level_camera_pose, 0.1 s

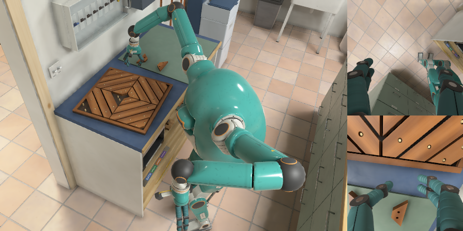R -183 1139 1551, -4 100 1, -99 -4 16, 50, tips 0 -34 145, 12 33 147, -12 33 147. L 74 985 504, 0 100 1, -24 -1 97, 126, tips 0 75 145, 12 -74 147, -12 -74 147. Base. Camera 1209, 4 71 70, 100 -6 0
R454785638496600501401496516050t500500500i500500500m500500500 L518746376500600501476499597126t500500500i500500500m500500500 B500500500

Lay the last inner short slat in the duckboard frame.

R460785653497600501404497528050i500500499m500500499
